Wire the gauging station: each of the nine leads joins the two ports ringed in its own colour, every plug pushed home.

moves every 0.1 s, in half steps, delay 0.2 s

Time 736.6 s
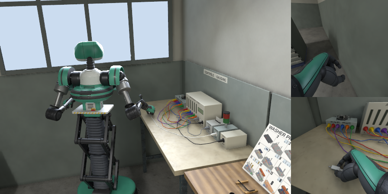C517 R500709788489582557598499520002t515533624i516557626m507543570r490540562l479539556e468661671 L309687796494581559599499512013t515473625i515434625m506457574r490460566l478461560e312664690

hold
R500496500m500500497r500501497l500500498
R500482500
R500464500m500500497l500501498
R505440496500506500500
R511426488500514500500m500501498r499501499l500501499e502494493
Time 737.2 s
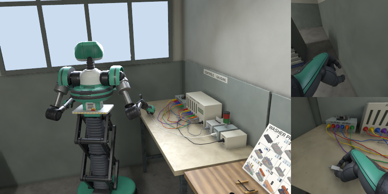C517 R500706788489581557598499520002t515533624i516557626m507544566r490541558l479540553e468660670 L309687796494581559599499512013t515473625i515434625m506457574r490460566l478461560e312664690

R530436464500524500500e490494485
R551460440500534500500t501514495i502487495l500501499e475494474
R563480427500538500500t502516494i503484494r500501499e464494473
R567486424499540498500t502519493i503482492e462496477
R568492423499540498500t502521492i503479491r500501499e464498483
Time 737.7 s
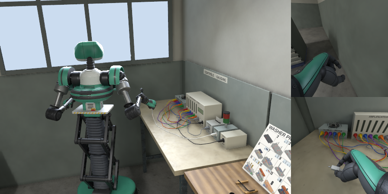C517 R508692779500581558600500500002t515533624i516557626m507545563r490542557l478542551e464659666 L309688796494581559599499512013t515473625i515434625m506457574r490460566l478461560e312664690

R567494424500540500500t503523491i504477489e470500486
R567492424500540500500t503520492i502479490e475502493
R568490426499540498500t505521492i498477489e480504499
R568490426499540498500t507523491i503476489e485508505
R566490427500540500500i505477489e500502503
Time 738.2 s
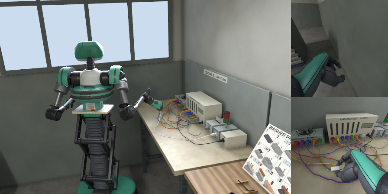C517 R526690758520581555594499466002t513534624i516557625m507545563r490543556l478542551e457658663 L309687796494581559599499512013t515473625i515434625m506457574r490460566l478461560e312664690

R566492427500540500500t505521492i503480491m500501499e508500503
R569490427499540498500t504523491i504478490e511504509
R569492427499540498500t503521492i504481492e510510515
R568492428500540500500t502518493i503483493e514512519
R568490428500540500500t502520492i502480491e520512523
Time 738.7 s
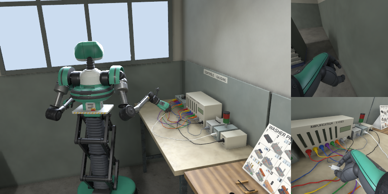C517 R544687739539581544576499435002t517534624i516557625m507546562r490543556l478542551e458659664 L309687796494581559599499512013t515473625i515434625m506457574r490460566l478461560e312664690

R568490428500540500500t503522491i499477489e525510523
R568490428499540498500t504524490e531508526
R568492428499540498500e536506527
R572494430500540500500e543504531
R573502434500538500500e549502535
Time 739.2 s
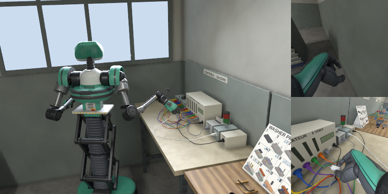C517 R562685719552581528549499413002t516534624i517557625m507546562r490543556l478542551e465662670 L309687796494581559599499512013t515473625i515434625m506457574r490460566l478461560e312664690

R576520450500534500500e554500541
R575538464497530500500e555498545
R565546483497518500500e545496540
R550548497e532496531
R534540505e521496521
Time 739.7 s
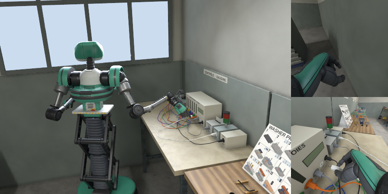C517 R581690705557581511520499402002t516534623i517557625m507546562r490543556l478542551e478662681 L309687796494581559599499512013t515473625i515434625m506457574r490460566l478461560e312664690

R521528506e515498514
R510512505502500499500
R501506502t503517494i502483493
Rt503510497i501490496
hold
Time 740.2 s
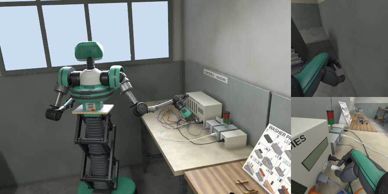C517 R588698705558581511519499402002t516534624i517557625m507546562r490543556l478542551e481661684 L309687796494581559599499512013t515473625i515434625m506457574r490460566l478461560e312664690

hold
Rt500510497
R501500502500498500500
R503498500498492501500
R504498502498486501500
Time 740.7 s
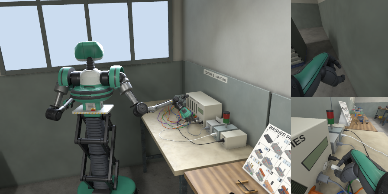C517 R588698705558581511519500402003t517533624i516557625m507546562r490543556l478542551e481661684 L309687796494581559599499512013t515473625i515434625m506457574r490460566l478461560e312664690

R508498501
R511500504500496500500
R511500504
R511500504
R511498504
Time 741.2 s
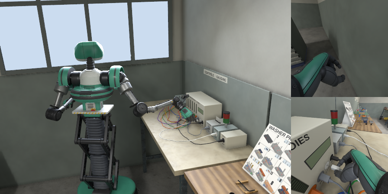C517 R590698706556581514526499403003t517533624i516557625m507546562r490543556l478542551e482660683 L309687796494581559599499512013t515473625i515434625m506457574r490460566l478461560e312664690

R508498503
hold
R503498500
Rt501513496i502486495
Rt500512497i501488496
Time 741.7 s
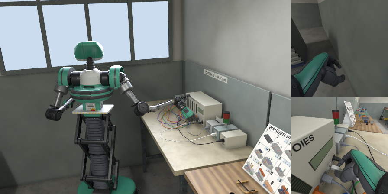C517 R592698706556582514526499403003t517533624i516557625m507546562r490543556l478542551e483660684 L309687796494581559599499512013t515473625i515434625m506457574r490460566l478461560e312664690

Rt501515495i502484494
R500502500t501518494i503482493
R503504500t502520492i504479491
R508502503499508498500t502522491i504477489
R512500508499516498500t502520493i504479491
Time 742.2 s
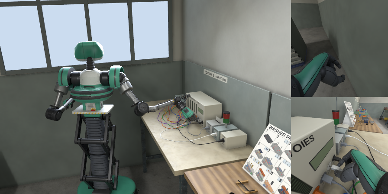C517 R592698706556581514526499403002t516534624i516557625m507546562r490543556l478542551e483660684 L309687796494581559599499512013t515473625i515434625m506457574r490460566l478461560e312664690

R512498508t503521492i504477490
Rt503523491i503475489
Ri505476489
hold
R505500503500502500500t505527489i506472486
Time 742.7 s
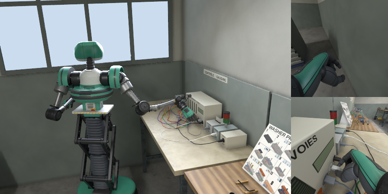C517 R593698707558581509519498402002t515535624i516557625m507546562r490543556l478542551e485660688 L309687796494581559599499512013t515473625i515434625m506457574r490460566l478461560e312664690

R508500506497504500500t506530486i507468483
R511500509497508500500t506531485i507468482
R511500506499506498500
Ri507467482
hold
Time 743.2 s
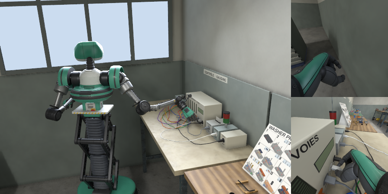C517 R594698707558581506514497401001t514535623i516558625m507546562r490543556l478542551e487659690 L309688796494581559599498512013t515473625i515434625m506457574r490460566l478461560e312664690

hold
R512502508499504498500t507533483i508465479
R515500511499508498500i508464479
R515500511
hold
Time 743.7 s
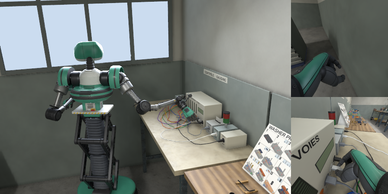C517 R594698708558581504512496401001t514536623i516558625m507546562r490543556l478542551e488659692 L309687796494581559599498512013t515473625i515434625m506457574r490460566l478461560e312664690

R508500506502500499500
hold
R508500506
R512500508499504498500
R515500511499508498500
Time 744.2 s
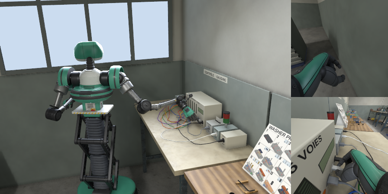C517 R595698708559581503510496401001t514536623i516558626m507546562r490543556l478542551e489659693 L309687796494581559599498512013t515473625i515434625m506457574r490460566l478461560e312664690

hold
Rt510531484
hold
hold
R511500506t505517494i504480492
R508500503t499500500i500499500
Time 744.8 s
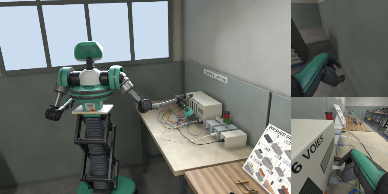C517 R595698708559581499505495400000t513537623i516559626m507546562r490543556l478542551e490658695 L308688796495581559599498512013t515473625i515434625m506457574r490460566l478461560e312664690

R507500502t500499500i499501500
R503500500t501498500i499501500
R497500497t501498500i499500499
R492498497t501497500i500501499
R483490496t501490501i499508499m500499504r500500503l500499503e491502484
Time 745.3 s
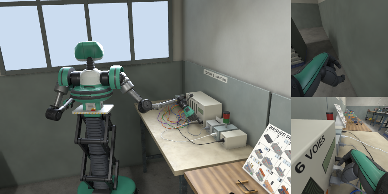C517 R596698708559581500506496400004t512535623i516562626m507546562r490543556l478542551e490659695 L309687796494581559599499512013t515473625i515434625m506457574r490460566l478461560e313664690

R473480497t502485501i500514499m500500505r500499504e485504476
R459470493i500511500m500497506r500498507l501498506e474510467
R446462489t501492501i500505500m499499508e463514463
R429456485r500500503l500500503e452516457
R418452481r500500502l500500502e447514454
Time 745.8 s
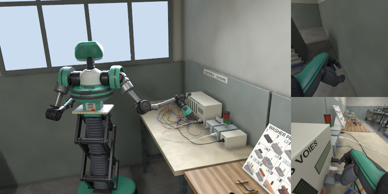C517 R589693707559580500506496400023t514521624i515575625m507543568r490541562l478540556e484661688 L309687796494581559599499512013t515473625i515434625m506457574r490460566l478461560e312664690

R415454478m500500502r500500502l500500502e445512455
R418458478e446510459
R428464481t500501500r500500502e453506467
R439470484e460504472
R453476488e469500479
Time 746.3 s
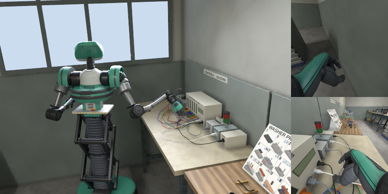C517 R570682703560580500506496400025t515518624i515575625m506543574r490541565l478540559e473663679 L309687796494581559599499512013t515473625i515434625m506457574r490460566l478461560e312664690

R464482492e478500487
R480490496
hold
R500500500
hold
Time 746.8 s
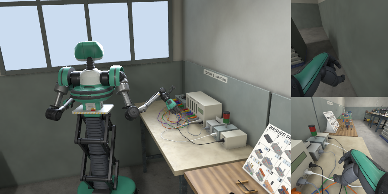C517 R559677700560580500506496400025t515519624i515575625m506543574r490541566l478540559e465664674 L309687796494581559599499512013t515473625i515434625m506457574r490460566l478461560e312664690

hold
hold
hold
hold
hold
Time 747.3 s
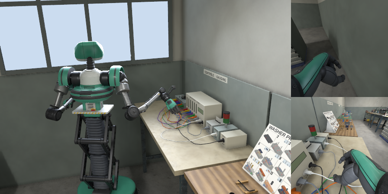C517 R559677700559580500506496400025t515519624i515575625m506543574r490541566l478540559e465664674 L309687796494581559599499512013t515473625i515434625m506457574r490460566l478461560e312664690

hold
hold
hold
hold
hold
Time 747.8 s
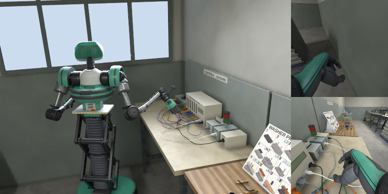C517 R559677700559580500506496400025t515519624i515575625m506543574r490541566l478540559e465664674 L309687796494581559599499512013t515473625i515434625m506457574r490460566l478461560e312664690

done
